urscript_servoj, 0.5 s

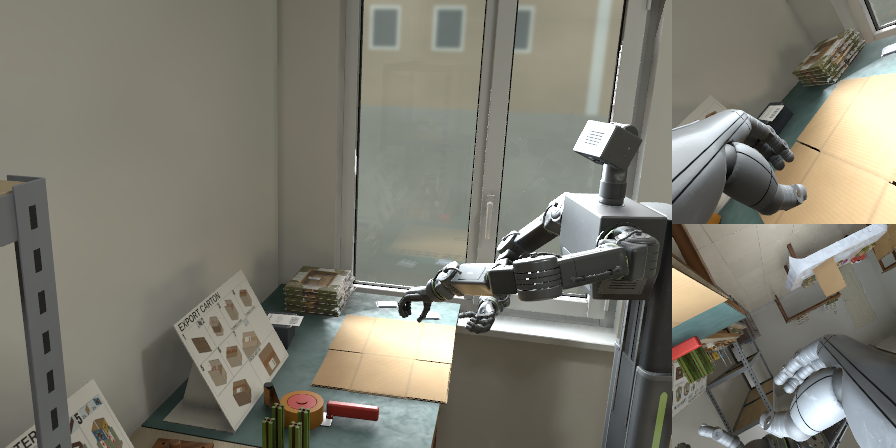R joints 23 53 -73 121 -111 -13 38, 408 -27 968, 88 43 20, -36 88 -30, 28, tips 13 19 105, 18 59 105, 3 59 105, -10 60 102, -23 62 92. L joints 90 32 -109 101 44 -31 61, 558 -2 994, 13 -20 -97, -76 61 -23, 24, tips 13 -21 105, 18 -57 105, 3 -58 106, -10 -58 102, -23 -60 92. Torso joints 788. Base. Camera 802 1677 1714, -1 -96 -26, -100 1 2
servoj([0.4029, 0.9192, -1.2661, 2.1070, -1.9456, -0.2281, 0.6691]) # right
rq_move(166) # right
set_thumb([0.013, 0.019, 0.105]) # right
set_index([0.018, 0.059, 0.105]) # right
set_middle([0.003, 0.059, 0.105]) # right
set_ring([-0.010, 0.060, 0.102]) # right
set_little([-0.023, 0.062, 0.092]) # right
servoj([1.5712, 0.5654, -1.9047, 1.7713, 0.7624, -0.5362, 1.0644]) # left
rq_move(180) # left
set_thumb([0.013, -0.021, 0.105]) # left
set_index([0.018, -0.057, 0.105]) # left
set_middle([0.003, -0.058, 0.106]) # left
set_ring([-0.010, -0.058, 0.102]) # left
set_little([-0.023, -0.060, 0.092]) # left
set_torso([0.788])
set_base([0.000, 0.000, 0.0000])

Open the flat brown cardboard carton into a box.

servoj([0.3298, 0.8505, -1.3865, 1.9783, -1.9227, -0.6540, 1.2119]) # right
set_thumb([0.012, 0.019, 0.104]) # right
servoj([1.4258, 0.4149, -1.8424, 1.6200, 0.6023, -0.5257, 1.1050]) # left
rq_move(179) # left
set_thumb([0.012, -0.021, 0.105]) # left
set_index([0.018, -0.058, 0.105]) # left
set_middle([0.004, -0.058, 0.106]) # left
set_ring([-0.010, -0.059, 0.102]) # left
